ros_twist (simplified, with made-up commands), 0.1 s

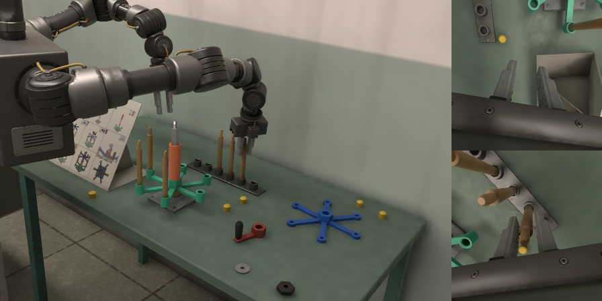R 693 -152 131, 5 20 -98, 98 -22 0, 23. L 512 65 230, 1 -21 -98, -100 -4 0, 29. Base. Camera -204 -1303 766, 53 75 -40, 83 -56 6

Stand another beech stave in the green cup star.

right_twist: {linear: {x: 0.003, y: 0.000, z: 0.007}, angular: {x: 0.00, y: 0.00, z: 0.00}}
right_gripper: {position: 0.000}
left_twist: {linear: {x: 0.000, y: 0.000, z: 0.000}, angular: {x: 0.00, y: 0.00, z: 0.00}}
left_gripper: {position: 0.029}
cmd_vel: {linear: {x: 0.000, y: 0.000}, angular: {z: 0.00}}
